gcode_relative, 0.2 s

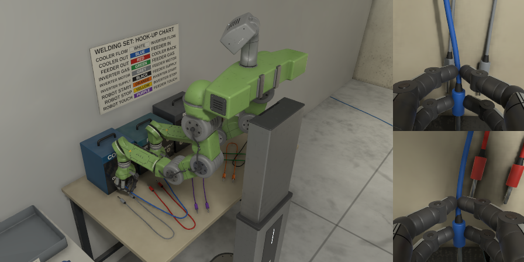R 493 70 63, 0 0 -100, 0 100 0, 0, tips 19 -8 147, 18 6 147, -18 13 145, -18 -12 145. L 494 268 63, 0 0 -100, 0 100 0, 1, tips 19 8 148, 18 -8 147, -18 -12 144, -18 13 144. Base. Camera -622 1029 1227, 56 -64 -53, -75 -66 1

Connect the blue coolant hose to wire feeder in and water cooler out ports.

T1 G91 G1 X15.3 Y-1.1 Z0.5
T2 G91 G1 X14.9 Y-0.4 Z0.6 A0.0 B0.0 C0.0 S0.0
